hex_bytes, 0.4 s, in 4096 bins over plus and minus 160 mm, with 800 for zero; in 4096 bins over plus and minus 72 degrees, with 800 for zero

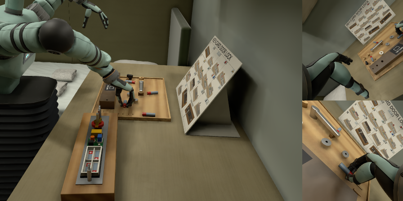R -80 485 1019, 0 100 0, 100 0 3, 9, tips 13 29 105, 20 50 106, 5 50 105. L -246 243 1330, 0 100 0, -99 0 -12, 81, tips 13 10 103, 18 -89 104, 3 -90 105. Base. Camera 1327, 2 41 91, 100 -5 0

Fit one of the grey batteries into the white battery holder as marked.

7FB7FC6DB800800800FFF800800800800800800800800800800800800800800800000800800800800800800800800800800800800
